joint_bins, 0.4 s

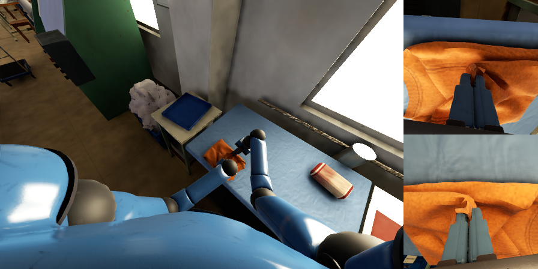R joints -1 19 77 18 -95 -141, 549 -139 879, -1 31 -95, -60 -76 -25, 6. L joints -47 6 93 -18 -87 6, 430 -59 880, 36 6 -93, 59 76 28, 5. Torso joints 767. Base. Head 10 55. Camera 101 12 1682, 56 10 -82, 18 -98 0

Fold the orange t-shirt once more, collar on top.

129 126 124 130 134 124 19 126 128 121 125 133 132 0 128 128 128 128 128 128
